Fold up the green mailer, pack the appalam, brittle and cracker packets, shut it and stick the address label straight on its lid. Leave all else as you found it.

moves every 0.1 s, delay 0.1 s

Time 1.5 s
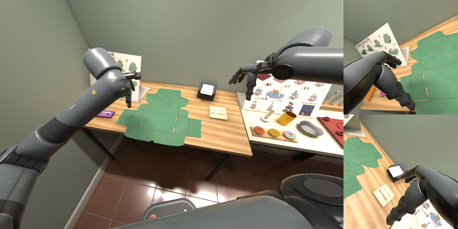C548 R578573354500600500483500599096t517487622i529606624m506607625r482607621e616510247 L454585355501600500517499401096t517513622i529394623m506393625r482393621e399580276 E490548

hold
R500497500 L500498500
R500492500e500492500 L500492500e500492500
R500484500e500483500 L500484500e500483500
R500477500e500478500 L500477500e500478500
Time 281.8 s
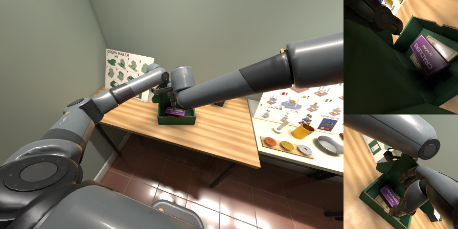C546 R504593362501600508485492599074t517501624i528592625m506590625r487540567e573509283 L504618397492595529401490504025t517474624i525433624m506433625r487459567e426573320 E518547

R501494508
R500494504m500511498
R498495495m500511498 Li500500501
R496496485499500499500
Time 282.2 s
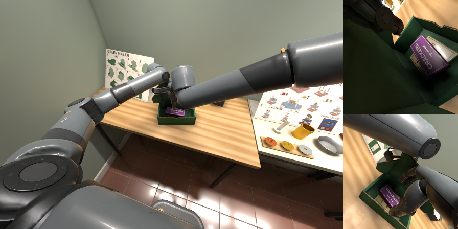C546 R505593362501600507486493599075t517501624i528592625m506592625r487540567e573509283 L504618396491596528401490505025t517474624i525432624m506433625r487459567e427572320 E518547

R497497476m500508498
R498499470m500504499e506489490 L500507496
R499501465m500498500e507488489
R499501468m500493501e507491491
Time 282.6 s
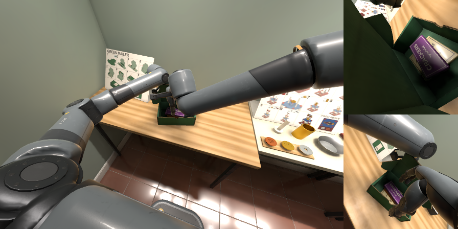C546 R503592350501600507486493599079t517501624i528592625m506601623r487540567e575505280 L505619395492595529401490505024t517474624i525433625m506433625r487459567e425573319 E518547

R500501483m500492502
R500501495m500495501 Li500500499
hold
hold
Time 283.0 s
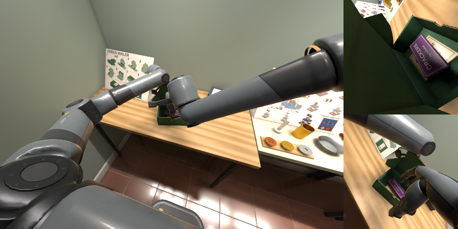C546 R503592343501600507486493599075t517501624i528592625m506593625r487540567e577503278 L505619395492595530401490506024t517474624i525434625m506433625r487459567e425573319 E518547

Li500499500
R508500502500499502500t500503500i500495500m500495500 L497502500
R527500504502498507500t500509500i499490500m500490500 L493496502500500500500
R544500505503497511500t500511500i499488500m500488500 L489488504499498499500
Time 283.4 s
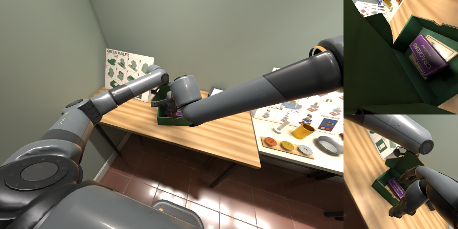C547 R506592344499600507485493599071t517502624i527589625m506590624r487540567e579503277 L504619395492595530401490506025t517474624i525433624m506433625r487459567e425573319 E518547

R551501505503496513500t500510500i500495500m500495500e559520474 L485481504498496497500
R551501505503496513500t500502500i500496500m500495500e555523470 L479478503497493495500
R549501505504496513500t500502500e550526467 L475479502496491492500
R548501507504496513500t500499500i500499500m500499500 L473481501495489490500
